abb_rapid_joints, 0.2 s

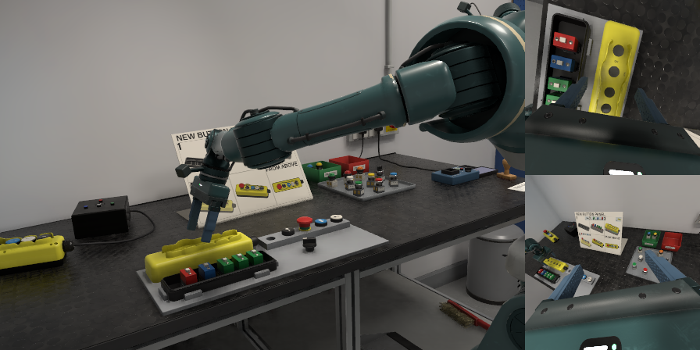R joints 23 72 13 137 -102 70 26, 428 -273 435, 82 35 -44, 39 -92 -1, 110. L joints 71 40 -80 62 -123 86 105, 581 398 90, 6 36 -93, 99 -15 0, 85. Torso joints 440. Base. Camera -307 857 459, 78 -58 -24, -60 -79 -7
T_ROB_R: MoveAbsJ [23.3,72.5,13.5,136.6,-102.0,69.9,26.3], vmax, fine, tool0;
T_ROB_R: g_MoveTo 110.0;
T_ROB_L: MoveAbsJ [70.6,40.0,-79.6,61.9,-122.7,86.1,105.0], vmax, fine, tool0;
T_ROB_L: g_MoveTo 84.6;
Set_torso [439.6];
Set_base [0.0,0.0,0.0];

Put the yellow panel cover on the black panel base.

T_ROB_R: MoveAbsJ [23.3,72.5,13.4,136.6,-102.1,69.9,26.3], vmax, fine, tool0;
T_ROB_L: MoveAbsJ [68.9,39.1,-79.9,60.1,-123.3,83.9,105.2], vmax, fine, tool0;
Set_base [-0.1,0.0,0.0];
